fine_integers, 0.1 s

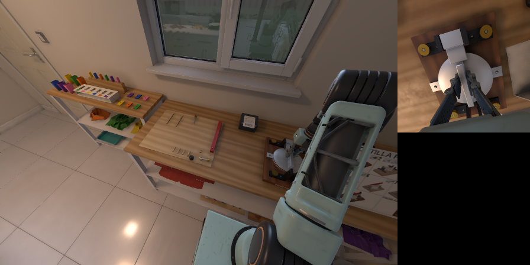R 553 -199 77, 0 1 -100, -3 -100 -1, 15. Base. Camera -5 161 730, 62 22 -75, 33 -94 0
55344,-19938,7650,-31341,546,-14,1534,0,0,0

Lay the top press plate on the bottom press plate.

55304,-19848,7850,-31341,546,-36,7,1,22,0
